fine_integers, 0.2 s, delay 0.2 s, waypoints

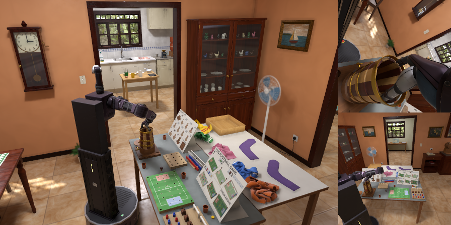R 226 -312 237, 20 -4 -98, 26 96 2, 81, tips 12 -6 105, 19 98 100, 3 99 105, -8 33 55, -18 33 50. Base. Camera -1286 -1267 1127, 83 40 -38, 43 -90 -2
22562,-31233,23694,3912,29124,-148,8060,1219,-557,10463,1891,9765,10048,321,9901,10453,-840,3331,5498,-1808,3287,5000,0,0,0

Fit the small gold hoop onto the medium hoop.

22477,-31052,23894,3891,28975,-214,8060,1304,-2087,9925,1902,10331,9702,247,10893,10012,-849,3348,5489,-1775,3328,5006,-1,3,7
